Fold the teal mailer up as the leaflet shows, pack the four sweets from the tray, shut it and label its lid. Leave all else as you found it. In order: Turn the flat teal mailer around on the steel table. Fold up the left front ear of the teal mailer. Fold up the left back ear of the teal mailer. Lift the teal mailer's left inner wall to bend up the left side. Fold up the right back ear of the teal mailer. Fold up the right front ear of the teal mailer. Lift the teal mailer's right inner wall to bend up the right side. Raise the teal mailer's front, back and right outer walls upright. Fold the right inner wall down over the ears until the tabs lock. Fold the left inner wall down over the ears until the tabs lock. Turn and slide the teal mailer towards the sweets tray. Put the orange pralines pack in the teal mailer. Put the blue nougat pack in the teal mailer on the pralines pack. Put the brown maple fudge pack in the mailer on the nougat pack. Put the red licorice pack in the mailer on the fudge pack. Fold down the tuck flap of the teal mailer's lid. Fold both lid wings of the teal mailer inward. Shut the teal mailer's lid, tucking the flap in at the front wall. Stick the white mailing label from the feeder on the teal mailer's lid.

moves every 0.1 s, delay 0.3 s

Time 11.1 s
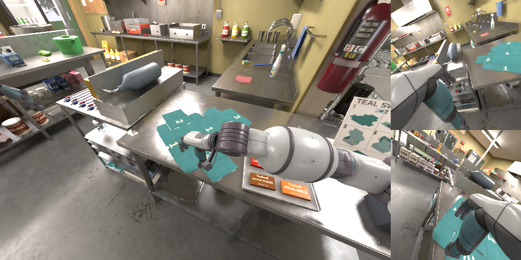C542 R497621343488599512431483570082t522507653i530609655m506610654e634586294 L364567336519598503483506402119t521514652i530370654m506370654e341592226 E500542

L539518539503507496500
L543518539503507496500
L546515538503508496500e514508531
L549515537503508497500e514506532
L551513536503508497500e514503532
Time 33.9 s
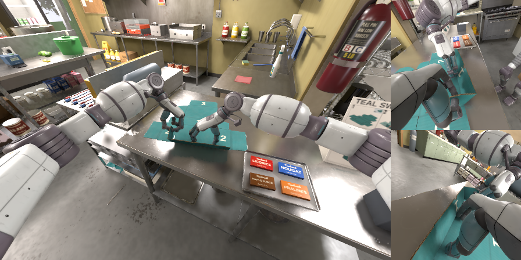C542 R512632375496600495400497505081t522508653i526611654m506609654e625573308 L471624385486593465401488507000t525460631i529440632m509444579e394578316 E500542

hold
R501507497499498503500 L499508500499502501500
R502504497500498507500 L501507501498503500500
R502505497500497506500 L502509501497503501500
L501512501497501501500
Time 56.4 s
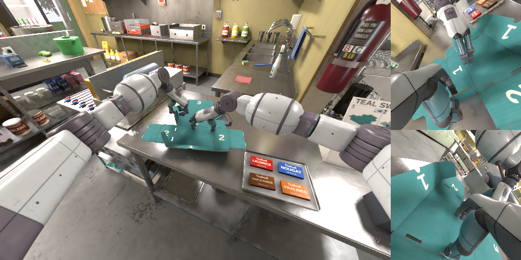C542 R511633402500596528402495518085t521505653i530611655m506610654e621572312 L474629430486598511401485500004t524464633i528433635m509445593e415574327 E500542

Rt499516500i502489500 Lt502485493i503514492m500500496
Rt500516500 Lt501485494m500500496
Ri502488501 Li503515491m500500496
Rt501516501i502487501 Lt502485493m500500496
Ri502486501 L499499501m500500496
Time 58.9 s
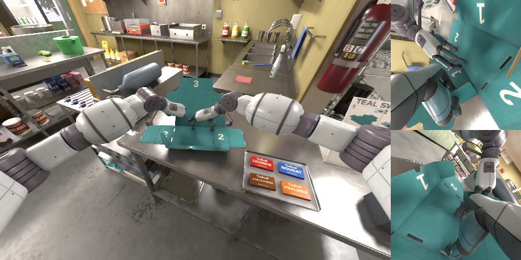C542 R511633402498596528402493516081t520508653i531609655m506610654e621573311 L473620418488569571401490493000t525456633i528438635m509444579e377586300 E500542

hold
R501514502 L496499491499497500500
R502514503t506513500 L492500482499495500500
R502514503i499487499 L493503478499496500500
R501514503 L497506479
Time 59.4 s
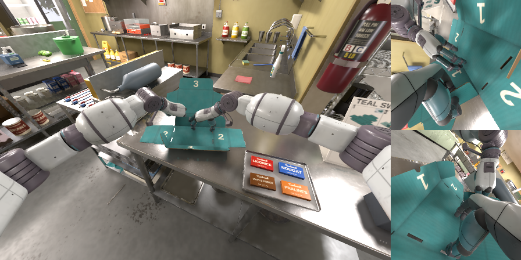C542 R510633402498596528401494516081t520508653i530608655m506610654e621572311 L473620417488569571401490492000t525456633i528438635m509444579e376587300 E500542

Rt505510500i499492500 L499510479
Ri500496500m498499501 L500515479
R502514504t506510501i500498501 L500520481
Rt506509501i501500501m497499503 L500523484
R501514506t507508501i501502501 L499525488t505481490i504517487
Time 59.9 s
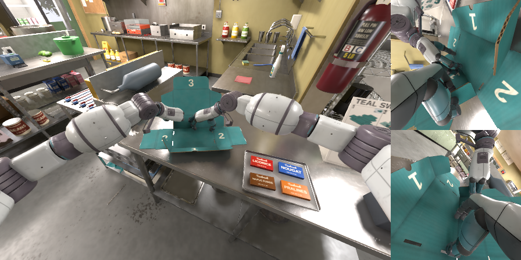C542 R510633403498596528401494514076t521509653i529601655m508610653e620573312 L470620407485568571401491488000t523456634i528438636m509444579e371589294 E500542

Rt507507500i502503500m496500503 L499525493
Rt507505500i502504500 L499521498
Ri503504500m495501502
Rt506503500i503505500m495501501
Rt506502500i504506500m494501501
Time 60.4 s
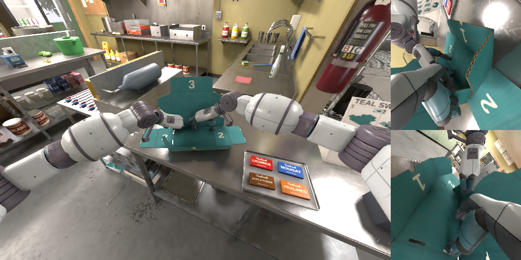C542 R511633403499596529401495515074t521511654i528603655m508608655e620573313 L470625400485569571401491488000t523457633i528438635m509444579e368591290 E500542

Rt506501500i504506500
Rt506500500i504507500m494501500
Ri504507500m493501500
Rt506499500i505508500
Rt505498500i505508500
Rt505497500i505508500m494501500 L499514503t502484493i503514490
Ri505508500 L499509502499500501500t501494498i501506497
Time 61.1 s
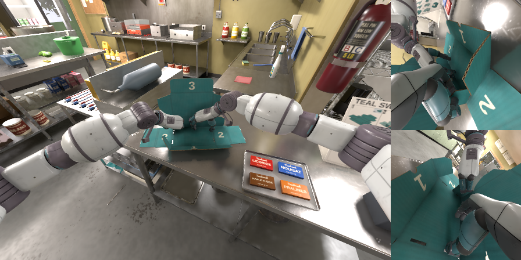C542 R511633403499596529401495514076t522511653i529606654m507609655e620572313 L470625400485569571401491488000t523457633i528438635m509444579e367591289 E500542

Rt505496500i505508500 L500502501500499500500t500501500i500500501
L500500501i500499500
Rt504495500i505507500m495501499 L499499500
L488487497t501500499i500499499e489486497
Ri502506500m501500499 L476474493498500500500t501503499i500498500
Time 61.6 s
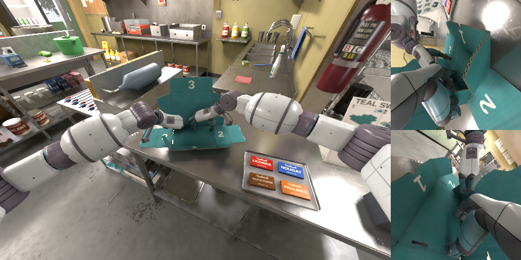C542 R511633403499596528401495514079t523510653i530609654m505610655e620572312 L470624400485568572401492487000t523458634i528437636m509444579e367591288 E500542

Rt501494501m504499500 L471477492492501498500t500506500i499493501m500501503
Ri501504500m505499500 L473493492485502495500t500509500i498487500m500502508
R501508501495499498500t500493500i500504500 L476501493482503493500t500510501i498485500m500502509
R501502502491497499500t500492500i500503500 L476505493481503493500t500510500i498486499m500501509
R501500502486496500500i500502500 L477505493481503493500t500510502i498488499m499500506
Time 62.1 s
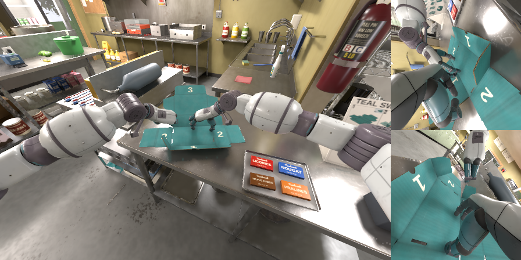C542 R511633403500596528401495516080t524510653i532611655m503610654e620572313 L462615396487573567401492489003t524462633i528432636m509445581e361584286 E500542

R501498502484495501500t499492499i499501500 L476506492481502493500t500508504i499490499
R500497501482495502500i499499500 L476508492481502493500t500505502i499494500m500499502
R499498501482495502500t499500499i498496500 L475511493481502494500t501501499
R499500502481494502500t498504500 L474515494480501496500t501499497
R499503503482494502500t498505500i499497500e467499516 L471520495480500498500t500498498e504499506
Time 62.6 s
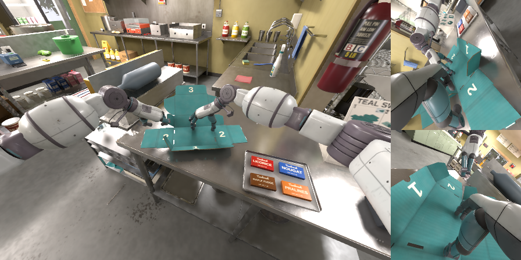C542 R511632402498600508401497511089t523502653i531614655m506610654e614572315 L450617389500591541400502494027t524477636i525412635m508446592e356578281 E500542

R499509502487496501500 L470523496480500499500t500497499e506499508
R500515500t500502500 L471523497481500499500t500497500
R500514499 L482515498487500499500
R501513498499500499500t500504500
Rt500504501m500500502 L500503501
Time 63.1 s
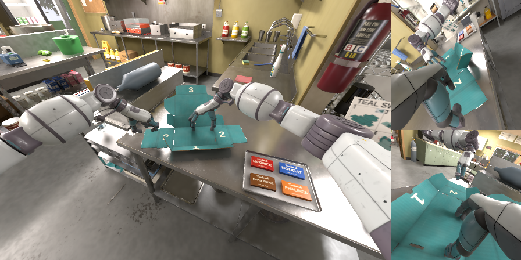C542 R510632402495598480400496503084t521504653i530609655m506609654e600572322 L436626385506599509400507494026t524475633i525410635m509445593e357578283 E500542

Rt501505501 L500502501
Rm500500503 L500503501
Rt501505501 L501510499
Rt501506500 L503520497499499500500
L503524497
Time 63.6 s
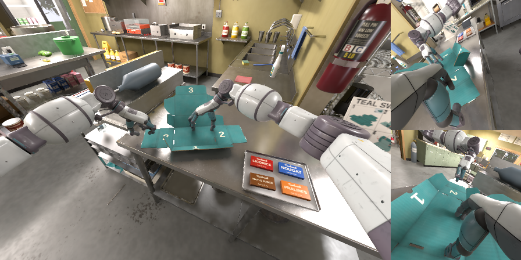C542 R510633402494598480400495503085t521504653i530609655m506609653e599573323 L433629385507600501400507493025t524473633i525410635m509445593e359579285 E500542

Rt501507500 L501522500
L502513502
L506506502
Rt501508501m500501503 L508504502
L508503502
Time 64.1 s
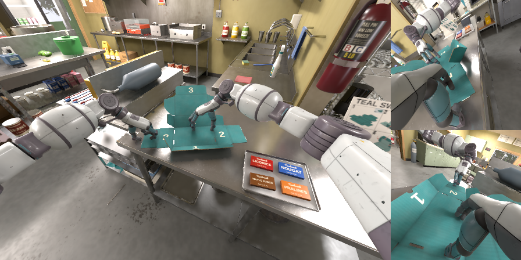C542 R510633402493598480400494503084t521505653i530609655m506609654e599574323 L434638383507600500401507492025t524473633i525410635m509445593e359583284 E500542

Rt501509500 L506503501
Rt501509500
Li500499501
Rt501510500 Lt500497499
hold
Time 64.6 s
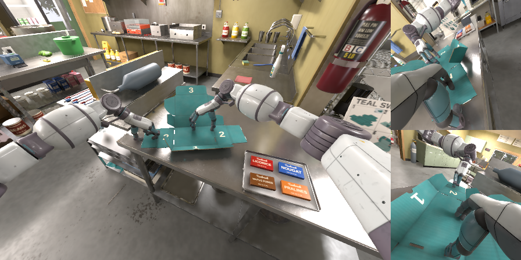C542 R511633403493598481400493503084t521505653i530609655m506609655e599574323 L436638384506600501401506492027t524476634i525411635m509445593e361583285 E500542

Rt501510500 L503498501t500496498
Rt501511500m499501501 L504490502e498493502
L507483502t500495498
L510479502
Rt502512500 L515479502t499494497i500500499
L519479503
Rm499500502 L524482503t499493497
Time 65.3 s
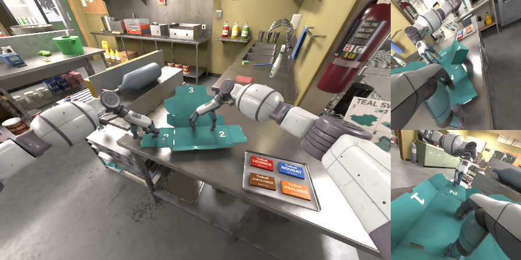C542 R511632402493598481400493503084t521505653i530609655m506610654e600574323 L437634384507600500401507492027t525476634i525410636m509445593e360581286 E500542

Rt502513501 L527487503
L521496502500501500500
Rm500500502 L511503502
Rt503513500
hold
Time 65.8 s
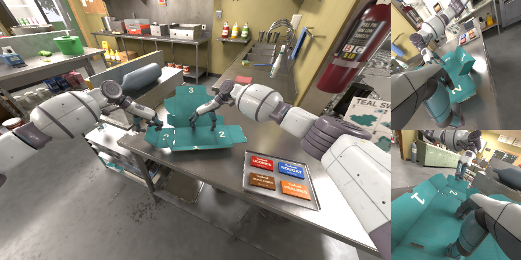C542 R511633403493598481400493503084t521505653i530609655m505610654e600574323 L444622384506600501401506492025t524473631i525410635m509445593e362578290 E500542

Rm500498501 L499507502t500498502
L488508501499500498500t500499503
R498513499 L475510501499500496500e490501487
L469519500500500495500t500501504e488503484
Rt503512500m500497502 L471526500500500495500t501502502
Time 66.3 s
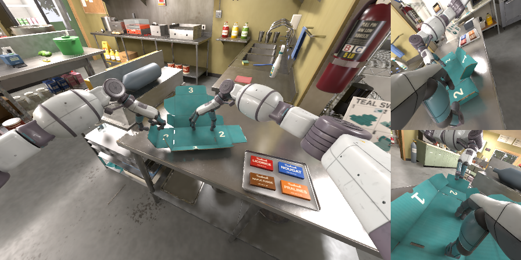C542 R511632403493598481400493503083t521506653i530609655m506611655e599574323 L446621384506600501400506493022t524471630i525410635m509445593e362578290 E500542

Rm499497502 L483533500
Rm499496502 L496532502500500498500t500502499
L514518502500500502500
Rt500509500m499493501 L524499503500500505500
Rm499492501 L521490504
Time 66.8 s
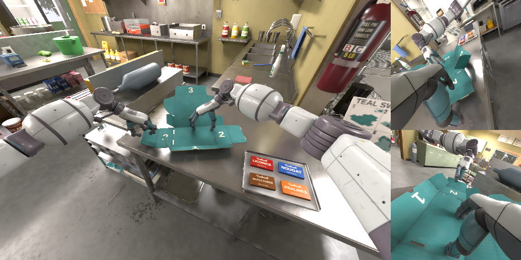C542 R510632402493598480400493503082t523508653i530609655m506612655e599574323 L434631383513599501401513492024t524472634i525410635m509445593e358581284 E500542

Rt499508500 L509496502500500502500
Rm498490500
Rt498507500m498489500
Rt498507500m498489500
Rt498507500m499489500
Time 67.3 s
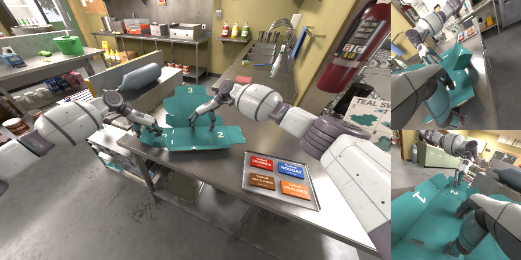C542 R510632402493598480400493503081t523510653i530609655m506614655e599574323 L441633384508600501401508492025t524473633i525410635m509445593e361582287 E500542

Rt498507500m499488500 L501501502
Rt498506500 L501501501
Rm499487500
hold
Rt497506500m499487500 L501502502
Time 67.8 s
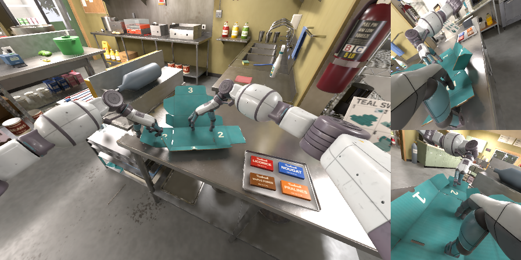C542 R510632402493598480400493502082t523508653i530609655m506612655e599574323 L441633384508600501401508492025t524473633i525410635m509445593e361582287 E500542

Rm500486500
L502500502499501503500i500503500
Rm500486499 L506495503499501510500i500505500e505487513
Rt497505499 L510491504499501515500e509481519
Rt496505499 L512490504499500518500i500505500
Rm499492501 L514491503498500518500i500505500
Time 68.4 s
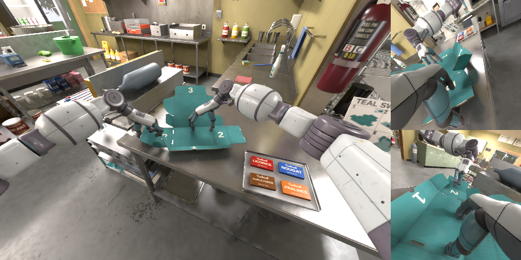C542 R510632402493598480400494503081t522508653i530609655m506609654e599574323 L442632384506600501400506493024t524473633i525412635m509445593e362582287 E500542

Rt496505500 L518493503498500518500
Rm499493501 L521494503499500518500i500505500
Rm500494501 L523496503499500518500i501505500
Rm500495501 L524498503499500517500i501505500
Rt496504500m500496502 L526502503498500517500i501505500
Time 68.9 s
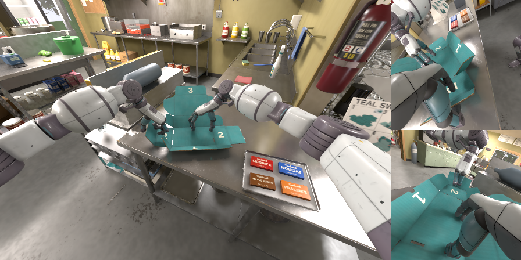C542 R510633402493598480400494503080t522507653i530609655m505605654e599574323 L447628385475597498403475494021t524474633i526419635m509445593e368574298 E500542

Rm500497502 L526506503499500515500i500504500
L525509503499501513500i500504500
Rm499498502 L519509503499500509500i500505501e522496516
Rm499498502 L508505503
Rt498502501m499499502 L500502502500500501500t500501500i501505500
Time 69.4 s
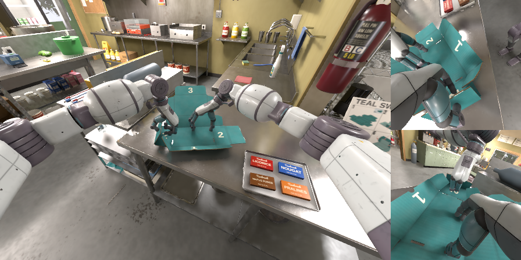C542 R510633402493598480400494503079t521508653i530609655m506606654e599574323 L458627386449586497414449494018t524474633i527426635m509445593e382570312 E500542

L496501502t499501500i500501499
Rt498501500m499500502 L495500502t500499500i501502498m500500499
Rm499501502 L495500502t500495499i501503498m500501496
Rt499500500 L496500502t500494499i501504498
Rm499502501 Lt500494498i501505499m500500496
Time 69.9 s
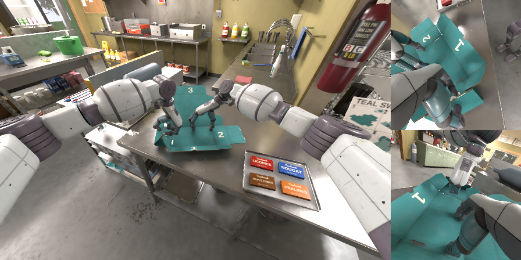C542 R510632402493598480400494503078t520509654i530609655m506606655e599574323 L460627386444583497418444494018t524477635i527432635m509445593e387568315 E500542

Rt499499500 Lt500494498i500505499m500500496
Rm499503501 Lt500495498m500500496
Rt499498499 Lt500494498i501504499m500500496
Rt500497500m499504502 Lt500495499i501504499m500500496
Rt500497500m499505502 L502496502t500495499i501504499m500500496
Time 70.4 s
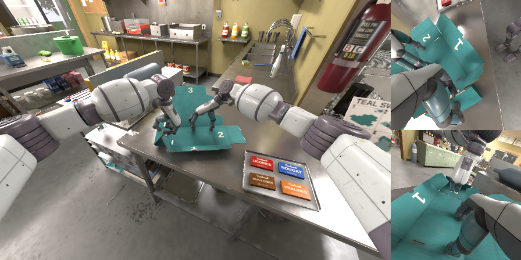C542 R510632402493598480400494503078t520509654i530609655m506607654e599573323 L458626386444583497418444494006t525469633i529438633m509446586e386567315 E500542

Rt500497500 L504486503500500498500t500496499m500500496
Rm499506502 L508478503500500496500t500496499m500499497
Rt500496499 L511476503500500496500
Rm499507502 L515477503500500497500t499496499m500498499
Rt500496500 L518480503499500497500
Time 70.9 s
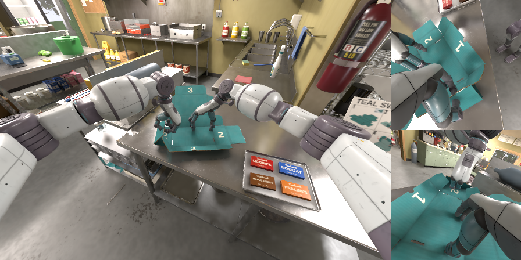C542 R510632402493598480400494503079t521509653i530609655m506607654e599573323 L459623386445584497416445494000t525464633i530443632m509446580e386567315 E500542

Rm499508502 L521483503499500496500
Rt500497500 L523487503500500494500t500496498i500503498e509495506
L524491503500500494500t500496498
Rt500496500m498508502 L526494503500500494500
L527499502500500494500
